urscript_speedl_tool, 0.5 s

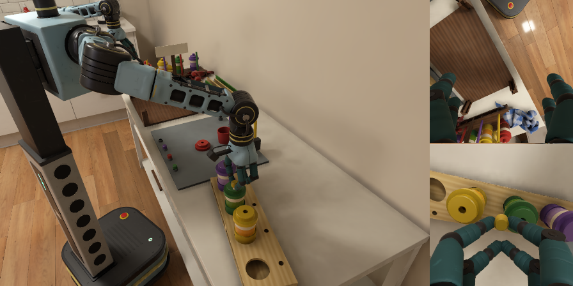R 47 529 607, -1 100 1, -42 -1 91, 12, tips 18 -14 131, 19 14 130, -19 5 130, -19 -5 130. L -467 410 1403, 0 100 5, -100 0 8, 112, tips 19 66 131, 19 -66 131, -19 -66 131, -19 66 131. Base. Camera 707, -3 55 83, 100 5 0

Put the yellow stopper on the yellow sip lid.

speedl(in_tool([0.006, -0.089, 0.012, 0.00, 0.00, 0.00]), a=5) # right
rq_move(255) # right
set_thumb([0.000, 0.000, 0.000]) # right
set_index([0.000, 0.000, 0.000]) # right
set_middle([0.000, 0.000, 0.000]) # right
set_ring([0.000, 0.000, 0.000]) # right
speedl(in_tool([0.000, -0.001, 0.000, 0.00, 0.00, 0.00]), a=5) # left
rq_move(0) # left
set_thumb([0.000, 0.000, 0.000]) # left
set_index([0.000, 0.000, 0.000]) # left
set_middle([0.000, 0.000, 0.000]) # left
set_ring([0.000, 0.000, 0.000]) # left
set_base([0.000, 0.000, 0.000])
